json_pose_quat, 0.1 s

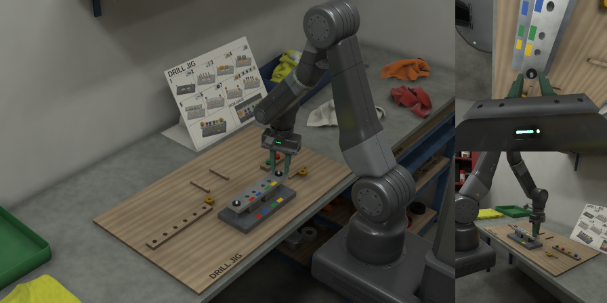R 447 -89 106, 0 0 -100, 94 34 0, 32. Base. Camera -458 1136 1163, 56 -62 -55, -74 -68 0
{"arm": {"position": [0.447, -0.089, 0.106], "rotation": [0.000, -0.576, -0.818, 0.001], "gripper": 0.032}, "base": [0.000, 0.000, 0.000]}

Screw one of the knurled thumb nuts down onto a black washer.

{"arm": {"position": [0.447, -0.108, 0.111], "rotation": [0.001, -0.646, -0.763, 0.001], "gripper": 0.044}}
